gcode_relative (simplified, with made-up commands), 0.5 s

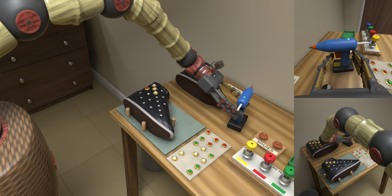R 868 -130 81, 35 -82 -46, -92 -39 0, 66. Camera 226 -577 694, 38 68 -63, 88 -48 0

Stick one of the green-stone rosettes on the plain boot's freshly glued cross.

G91 G1 X-41.9 Y40.3 Z25.7 A3.8 B2.5 C1.8 S26.2
